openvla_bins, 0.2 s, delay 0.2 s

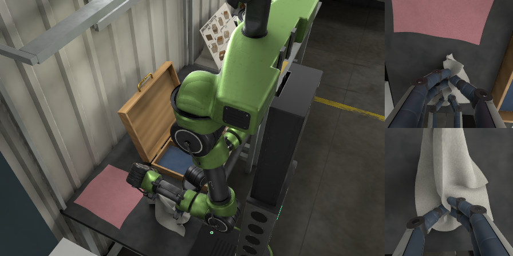R -60 368 1484, -22 59 78, 42 -66 62, 0, tips 0 -7 146, 12 5 148, -12 4 148. L -166 282 1464, 0 69 73, 45 -65 62, 0, tips 0 9 146, 12 -5 148, -12 -6 147. Base. Camera 1357, 0 -69 -73

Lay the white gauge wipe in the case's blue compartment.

128 125 125 128 128 128 0 128 128 128 128 128 128 128 128 128 127 126 127 128 128 128 0 128 128 128 128 128 128 128 128 128 128 128 128
